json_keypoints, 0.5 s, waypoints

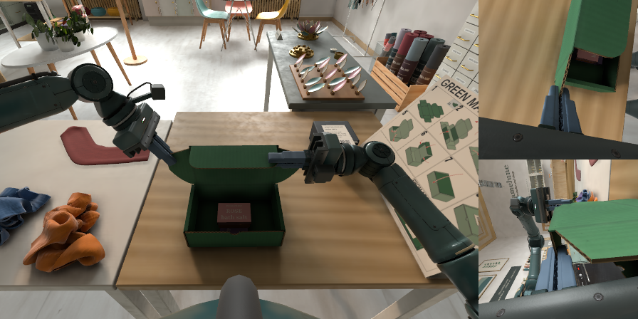R 469 -72 193, -1 100 1, 13 1 -99, 2. L 507 157 162, 1 -50 -86, -100 -1 -1, 2. Base. Head 0 43. Camera 112 0 528, 73 0 -68, 0 -100 0
{"right": {"points": [470.1, -191.5, 192.0, 467.6, -71.6, 203.8, 470.5, -71.4, 181.9]}, "left": {"points": [505.3, 217.0, 265.8, 495.9, 156.5, 162.0, 517.9, 156.8, 162.2]}, "base": [0.0, 0.0, 0.000], "head": [0.000, 0.752]}

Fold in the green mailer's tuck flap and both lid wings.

{"right": {"points": [486.8, -190.4, 162.8, 477.4, -70.5, 168.8, 493.5, -70.3, 157.0]}, "left": {"points": [506.1, 216.8, 266.2, 497.0, 156.3, 162.5, 517.2, 156.6, 162.6]}}
